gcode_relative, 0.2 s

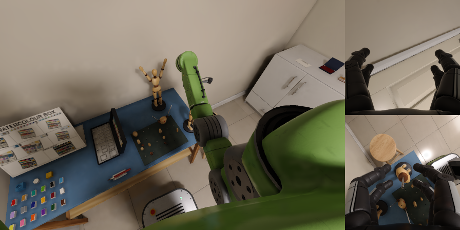R 513 -363 1044, -15 -33 -93, -90 44 -1, 41, tips 18 -29 147, 18 28 147, -18 29 147, -18 -28 147. L 339 523 1796, 28 85 -45, -38 -34 -86, 125, tips 18 70 147, 18 -70 146, -18 -70 147, -18 70 147. Base. Head -23 56. Camera 100 -27 1643, 52 -22 -83, -39 -92 0

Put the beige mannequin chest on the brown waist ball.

T1 G91 G1 X11.2 Y26.6 Z20.0 A0.1 B-0.5 C2.1 S45.0
T2 G91 G1 X-0.5 Y-0.2 Z0.2 A0.0 B0.0 C0.0 S124.3
